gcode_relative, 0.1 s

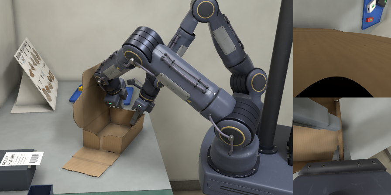R 490 -89 33, 40 0 -91, 1 -100 0, 9. L 544 -78 98, 0 -61 -79, 1 -79 61, 0. Base. Camera 20 1105 632, 31 -88 -36, -94 -34 4

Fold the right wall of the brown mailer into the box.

T1 G91 G1 X-0.2 Y0.0 Z-1.7 A0.0 B0.0 C0.0 S8.6
T2 G91 G1 X-0.3 Y-0.2 Z-4.5 A0.0 B0.0 C0.0 S0.2
